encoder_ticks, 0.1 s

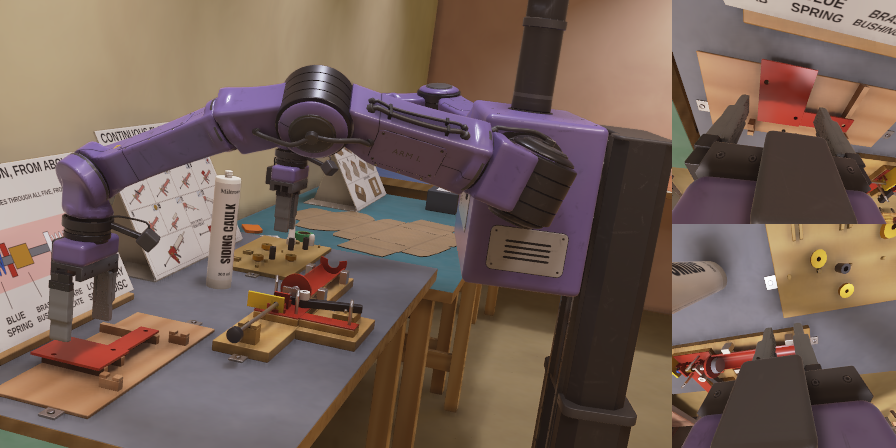R joints 116 72 58 112 -56 -96 77, 459 -335 111, 0 1 -100, -18 -98 -1, 28. L joints 108 15 29 53 -16 -74 25, 652 246 63, 0 0 -100, -19 -98 0, 94. Torso joints 770. Base. Camera 228 1367 492, 7 -98 -21, -99 -10 12
3368,2867,2703,3323,1409,961,2921,28,3274,2217,2384,2651,1862,1203,2329,94,770,0,0,2048

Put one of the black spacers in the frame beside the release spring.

3355,2889,2690,3225,1399,972,2800,28,3274,2217,2384,2650,1862,1203,2329,94,770,0,0,2048
